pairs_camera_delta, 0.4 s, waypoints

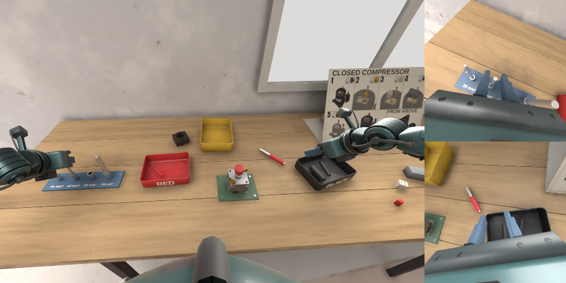R 343 33 608, -26 24 94, 91 -27 32, 38. L -467 62 573, -21 6 98, 96 -18 21, 24. Base. Head 0 42. Camera 524, 0 -74 -67

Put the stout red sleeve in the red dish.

R: position x=-55 y=-5 z=+4 rotation rx=-1.8 ry=-11.2 rz=-11.9 | L: position x=+4 y=-26 z=-23 | base forward=+0 left=+0 turn_left=+0.0
